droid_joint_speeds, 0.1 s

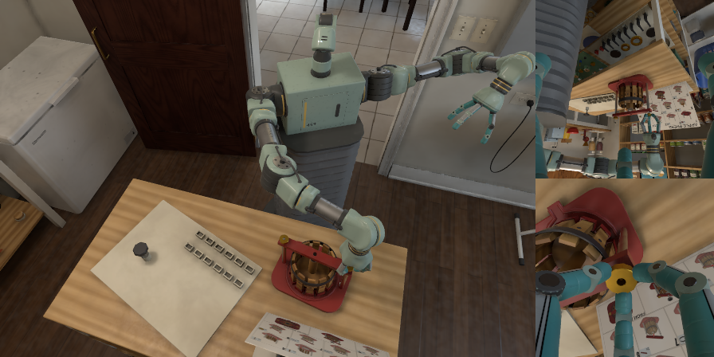R joints 101 6 -106 55 -104 102 -162, 617 -44 230, -1 0 -100, 100 -7 -1, 24, tips 0 -23 146, 16 8 146, -17 8 146. L joints 110 107 -77 109 -98 129 22, 257 467 362, 22 -54 -82, 65 71 -29, 142, tips 0 82 147, 71 -41 147, -71 -41 147. Torso joints 492. Base. Camera 978 -332 1279, -58 8 -81, 19 98 -4

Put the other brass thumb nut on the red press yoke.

[-0.03, 0.00, 0.06, 0.00, -0.12, 0.07, 1.98, 0.94, 0.000, 0.000, 0.000, 0.000, 0.000, 0.000, 0.000, 0.000, 0.000, 0.00, 0.00, 0.00, 0.00, 0.00, 0.00, -0.01, 0.00, 0.000, 0.000, 0.000, 0.000, 0.000, 0.000, 0.000, 0.000, 0.000, 0.000, 0.000, 0.000, 0.00]
